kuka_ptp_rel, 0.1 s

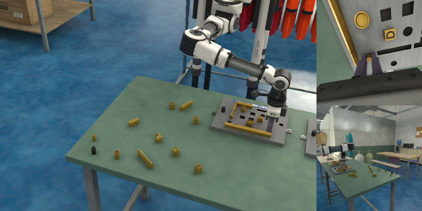R joints 13 96 -100 104 94 -79 -1, 632 307 35, 0 0 -100, -100 -2 0, 13. Torso joints 661. Base. Camera 1845 324 927, -76 -31 -57, -39 92 1

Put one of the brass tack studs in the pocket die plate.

GRIP(27.6)
